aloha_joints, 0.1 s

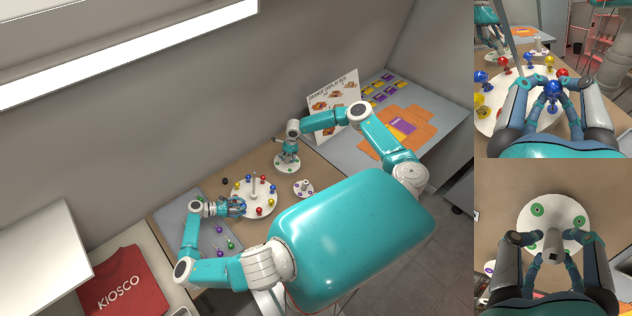R joints 86 37 -105 75 -79 59 -36, 525 -189 72, 0 0 -100, -6 -100 0, 44, tips 0 -29 123, 29 0 123, 0 29 123, -29 0 123. L joints 24 43 -38 81 130 -78 36, 369 163 97, -28 -94 -19, -72 7 69, 24, tips 0 20 123, 19 0 123, 0 -18 123, -18 0 123. Torso joints 503. Base. Camera -134 410 1163, 56 -26 -79, -45 -89 -3
[0.427, 0.745, -0.662, 1.411, 2.274, -1.359, 0.622, 0.19, 0.000, 0.020, 0.123, 0.019, 0.000, 0.123, 0.000, -0.018, 0.123, -0.018, 0.000, 0.123, 1.498, 0.650, -1.838, 1.304, -1.377, 1.025, -0.626, 0.35, 0.000, -0.029, 0.123, 0.029, 0.000, 0.123, 0.000, 0.029, 0.123, -0.029, 0.000, 0.123, 0.503, 0.000, 0.000, 0.000]

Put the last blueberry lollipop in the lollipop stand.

[0.426, 0.737, -0.665, 1.395, 2.269, -1.363, 0.610, 0.08, 0.000, 0.006, 0.116, -0.001, 0.002, 0.113, 0.000, 0.001, 0.113, 0.001, 0.002, 0.113, 1.498, 0.650, -1.838, 1.305, -1.377, 1.025, -0.626, 0.35, 0.000, -0.028, 0.123, 0.029, 0.000, 0.123, 0.000, 0.029, 0.123, -0.029, 0.000, 0.123, 0.503, 0.000, 0.000, 0.000]
